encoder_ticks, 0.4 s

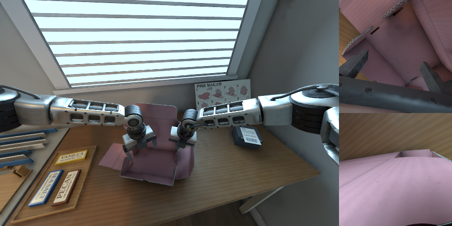R joints 92 17 -117 90 -94 50 -100, 474 -12 87, 16 20 -97, -6 -98 -21, 0. L joints 92 38 -112 105 84 -68 104, 426 143 105, 4 -1 -100, 57 -82 4, 104. Torso joints 439. Base. Camera 126 5 548, 80 5 -59, 6 -100 0
3098,2239,715,3067,975,2615,906,0,3093,2475,778,3242,3002,1272,3227,104,439,0,0,2048

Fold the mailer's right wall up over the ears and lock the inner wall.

3088,2234,712,3057,982,2616,897,0,3118,2616,765,3377,2948,1265,3579,97,438,0,0,2048
